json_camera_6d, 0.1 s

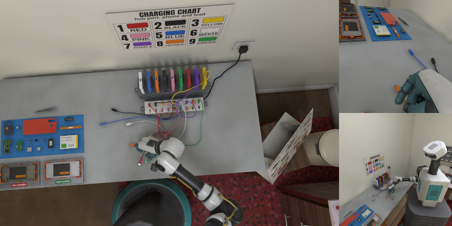R -118 188 1188, -21 49 85, -82 -56 12, 7, tips 18 31 106, 18 63 108, 6 43 74, -10 41 66, -21 39 59. Base. Camera 2091, -1 -17 -99
{"arm": {"position": [-0.118, 0.188, 1.188], "rotation": [-0.532, 0.670, -0.518, -0.821, -0.557, 0.123], "gripper": 0.007, "thumb": [0.018, 0.031, 0.106], "index": [0.018, 0.063, 0.108], "middle": [0.006, 0.043, 0.074], "ring": [-0.010, 0.041, 0.066], "little": [-0.021, 0.039, 0.059]}, "base": [0.000, 0.000, 0.000]}

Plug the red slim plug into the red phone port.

{"arm": {"position": [-0.122, 0.203, 1.207], "rotation": [-0.488, 0.653, -0.580, -0.831, -0.551, 0.080], "gripper": 0.007, "thumb": [0.018, 0.031, 0.106], "index": [0.018, 0.063, 0.107], "middle": [0.006, 0.043, 0.074], "ring": [-0.010, 0.041, 0.066], "little": [-0.021, 0.039, 0.059]}, "base": [0.000, 0.000, 0.000]}
